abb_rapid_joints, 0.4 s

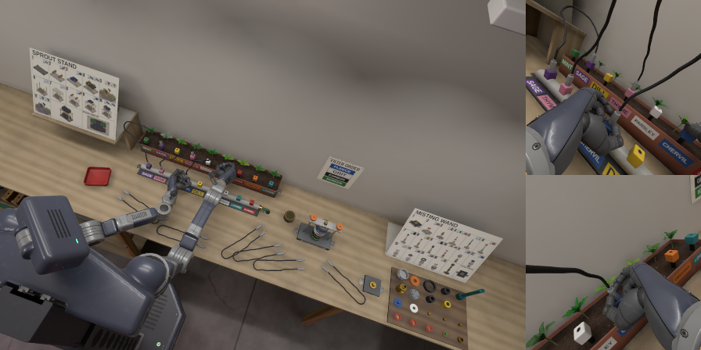R joints 3 33 1 55 8 -14 61, 753 -208 115, 73 54 -41, 63 -77 10, 1, tips 22 35 105, 19 56 107, 7 45 63, -10 43 56, -22 42 51. L joints -25 29 -24 48 103 48 -10, 646 -60 63, 80 -49 -34, -57 -81 -16, 12, tips 17 -28 107, 17 -66 108, 6 -43 73, -10 -40 65, -22 -40 59. Torso joints 567. Base. Camera -73 -466 1471, 53 3 -85, 30 -94 15
T_ROB_R: MoveAbsJ [3.3,33.1,0.6,54.9,8.4,-13.6,61.0], vmax, fine, tool0;
T_ROB_R: g_MoveTo 1.0;
T_ROB_R: Set_thumb [21.8,34.5,105.1];
T_ROB_R: Set_index [19.5,56.4,107.4];
T_ROB_R: Set_middle [6.7,44.7,63.0];
T_ROB_R: Set_ring [-10.4,42.8,55.6];
T_ROB_R: Set_little [-21.9,41.6,50.7];
T_ROB_L: MoveAbsJ [-25.1,29.3,-24.4,48.4,103.1,48.1,-9.9], vmax, fine, tool0;
T_ROB_L: g_MoveTo 11.6;
T_ROB_L: Set_thumb [17.4,-28.0,106.6];
T_ROB_L: Set_index [17.3,-66.1,108.0];
T_ROB_L: Set_middle [6.5,-43.1,73.4];
T_ROB_L: Set_ring [-9.7,-40.2,65.3];
T_ROB_L: Set_little [-21.8,-39.7,58.9];
Set_torso [567.1];
Set_base [0.0,0.0,0.0];

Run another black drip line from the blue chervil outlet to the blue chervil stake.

T_ROB_R: MoveAbsJ [3.6,33.0,0.0,52.8,9.2,-12.9,60.6], vmax, fine, tool0;
T_ROB_R: g_MoveTo 0.0;
T_ROB_R: Set_thumb [19.6,50.1,97.4];
T_ROB_R: Set_index [21.7,40.2,97.5];
T_ROB_R: Set_middle [6.7,44.8,63.0];
T_ROB_R: Set_ring [-10.6,43.0,55.2];
T_ROB_R: Set_little [-21.2,40.7,51.4];
T_ROB_L: MoveAbsJ [-24.9,29.7,-24.3,49.3,106.5,48.0,-13.1], vmax, fine, tool0;
T_ROB_L: g_MoveTo 11.7;
T_ROB_L: Set_thumb [17.7,-27.8,106.9];
T_ROB_L: Set_index [17.1,-65.6,107.4];
T_ROB_L: Set_middle [6.5,-43.1,74.3];
T_ROB_L: Set_ring [-9.8,-40.6,65.6];
T_ROB_L: Set_little [-20.8,-38.7,59.9];
Set_base [0.1,0.0,0.0];
